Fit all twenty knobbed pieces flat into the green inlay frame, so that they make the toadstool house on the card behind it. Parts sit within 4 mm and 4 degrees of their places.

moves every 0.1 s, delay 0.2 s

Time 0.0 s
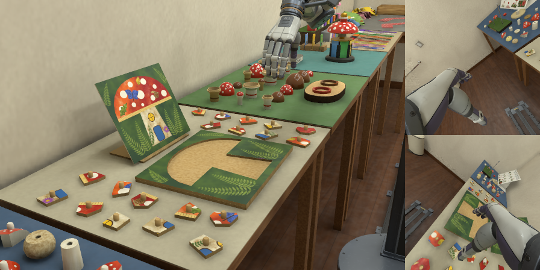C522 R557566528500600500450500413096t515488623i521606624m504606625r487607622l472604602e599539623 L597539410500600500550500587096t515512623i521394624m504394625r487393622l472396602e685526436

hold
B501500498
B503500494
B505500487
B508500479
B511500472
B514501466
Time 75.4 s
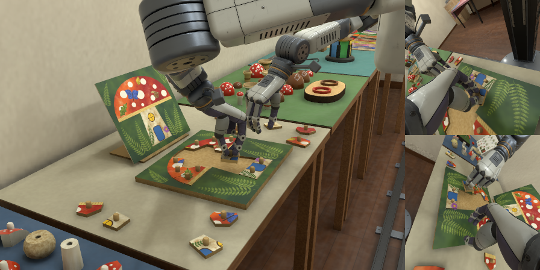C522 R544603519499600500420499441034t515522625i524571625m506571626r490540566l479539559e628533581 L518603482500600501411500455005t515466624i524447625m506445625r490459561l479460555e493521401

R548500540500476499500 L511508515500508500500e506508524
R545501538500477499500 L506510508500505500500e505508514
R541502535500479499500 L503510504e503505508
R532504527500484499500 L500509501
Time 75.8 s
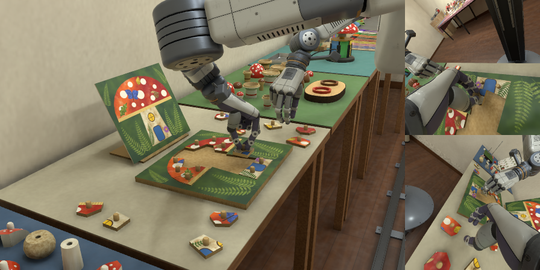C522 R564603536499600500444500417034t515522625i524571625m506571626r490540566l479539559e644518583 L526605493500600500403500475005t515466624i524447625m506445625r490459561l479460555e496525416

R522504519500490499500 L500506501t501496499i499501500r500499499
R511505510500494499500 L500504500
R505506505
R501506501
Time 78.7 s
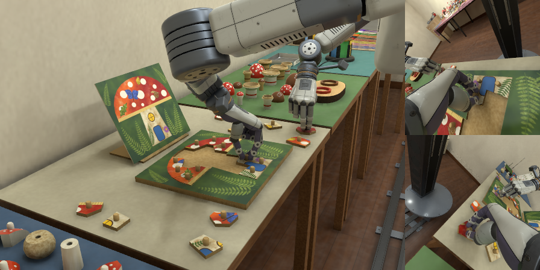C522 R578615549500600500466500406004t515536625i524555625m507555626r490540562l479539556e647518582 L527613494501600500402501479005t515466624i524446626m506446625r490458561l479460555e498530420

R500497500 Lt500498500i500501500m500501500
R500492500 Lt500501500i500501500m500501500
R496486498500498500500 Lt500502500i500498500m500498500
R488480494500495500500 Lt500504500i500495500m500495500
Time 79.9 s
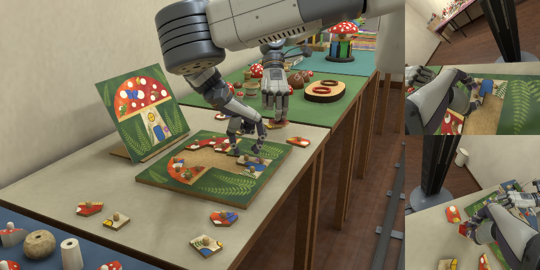C522 R549603535500600500505500400004t515536625i524555626m506555626r490541561l478540555e613530581 L525606487501600500402501479033t515477624i524429626m506429625r490459564l478460558e494523410

R437500469500476500500 L479497433r500501501e500488439
R437499470501476501500 L478499432r500501501l501500501e505489439
R440501471501477501500 L478500432500501500500e509489442
R448503475501480500500 L478500433e513490445
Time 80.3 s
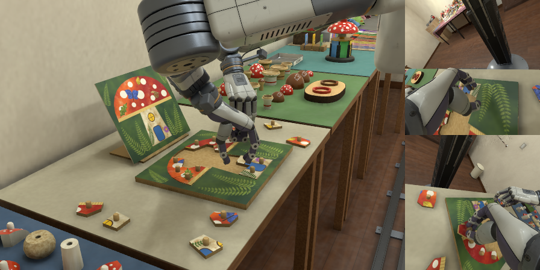C522 R526603525500600500534499406004t515536625i524555626m506555626r490541561l478540555e588534571 L518603466500600500402500480033t515477624i524429626m506429625r490459565l478461559e494520392

R460505480500484500500 L478500432e516489448
R472507487500489501500 L478500432499501500500
R484511493501494501500t499506498 L480501437
R492511498501497501500 L483501446
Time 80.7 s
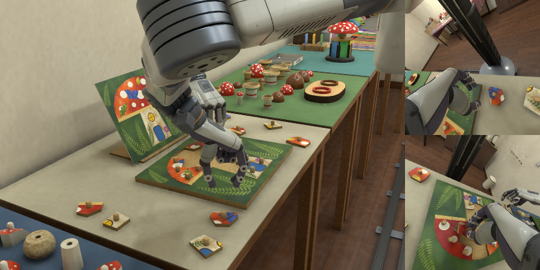C522 R505604514501600500559499419004t515536625i524555626m506555626r490541561l478540555e562534549 L509603438500600501402501481033t515477624i524429626m506429625r490460566l479461559e499515368

R497510500 L487502458
R499508500 L490503470500501500500e510495484
R500506500 L494504483e503496495
L497504492e500499500
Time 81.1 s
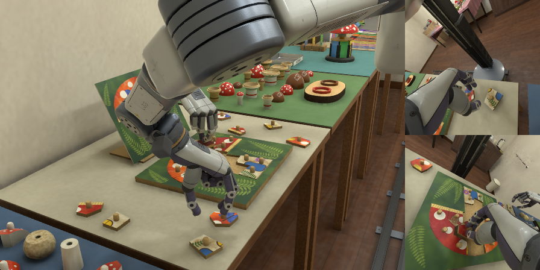C522 R501608512500600500564500423004t515536625i524555626m506555626r490541561l478540555e557535539 L502604414500600501402501482033t515477624i524429626m506429625r490460566l479461559e507513352

R500502500 L499505497
L500505499
R500500500 L500504500
L499503501
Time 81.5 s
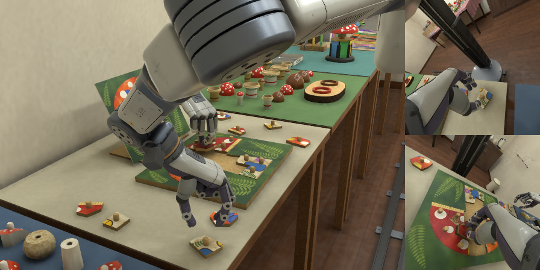C522 R501610512499600500564501423004t515536625i524555626m506555626r490541561l478540555e557535539 L500606411501600501402501482033t515477624i524429626m506429625r490460566l479461559e507513352

hold
hold
hold
R500503500 L501509500t500496500i500506500m500505500
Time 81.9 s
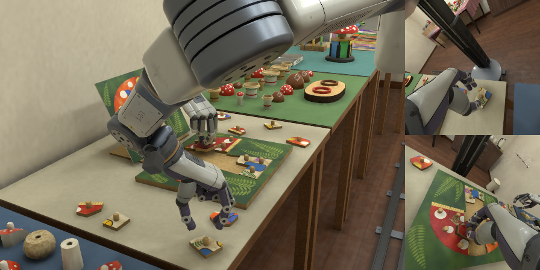C522 R501610512499600500564501423004t515536625i524555626m506555626r490541561l478540555e557535539 L500607411500600501402501482033t515477624i524429626m506429625r490460566l479461559e507513352

R500506500 L501518500499500501500
R500508500 L501521499t500496500i500506500m500505500
R499506501 L500516499t500496500i500507500m500505500
R500504501 L501510500i500506500m500505500
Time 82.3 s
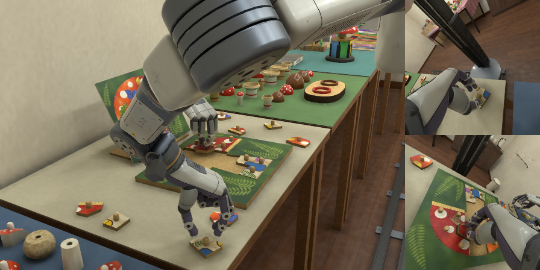C522 R501611512499600500564501423004t515536625i524555626m506555626r490541561l478540555e557536538 L500611411500600500402500482025t515474624i524434626m506433625r490460566l479461559e507515353

R501502502 L500505501t500496500i500507499m500505500
R502501503 L500502500t500496500i500507499m500505500
R502501504 Lt500496500i500506500m500505500
R501501503 Lt500496500i500504500m500505500
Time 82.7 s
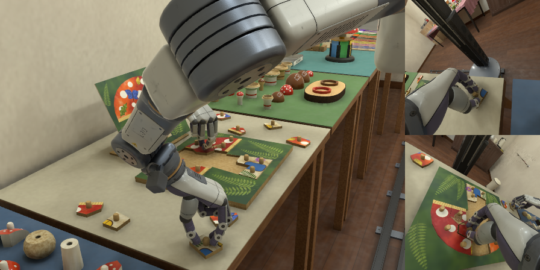C522 R501613513499600500564501423004t515536625i524555626m506555626r490541561l478540555e557537537 L500615411500600500402500482013t515469624i524443625m506440625r490460566l479461559e506517355

Lt500496500i500505500m500505500
Lt500496500m500505500
R500500501500501500500 Lt500499500i499501500m500501500
Lt500496498i499501499m500502498r500500498l500500499
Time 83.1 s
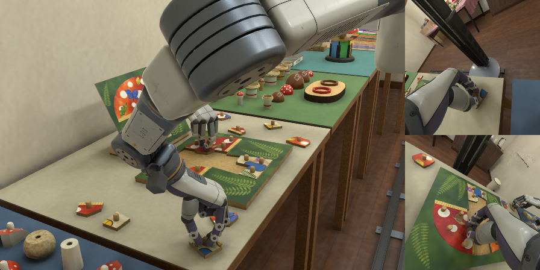C522 R501613514499600500564501423004t515536625i524555625m506555626r490541561l478540555e557537538 L500615411500600500402500482005t515466625i524448626m506445626r490460566l479461559e506517355

R500501500 Lr500500497l500500497
Lt500493498i499503499m500504498
Lt500494499m500504499r500500497
Ll500499498
